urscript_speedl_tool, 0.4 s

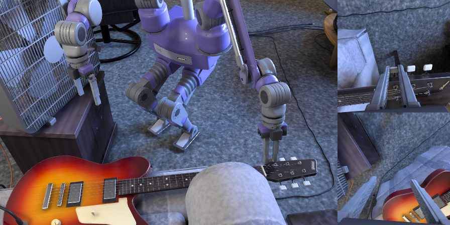R -302 627 791, 0 100 0, 78 0 -63, 80. L 313 794 630, 7 96 -25, 99 -4 10, 19. Camera 828, -3 67 74, 100 4 0

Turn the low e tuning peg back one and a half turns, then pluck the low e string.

speedl(in_tool([0.000, 0.000, 0.000, 0.00, 0.00, 0.00]), a=5) # right
rq_move(0) # right
speedl(in_tool([0.000, 0.002, 0.000, 0.07, -0.02, -0.02]), a=5) # left
rq_move(156) # left
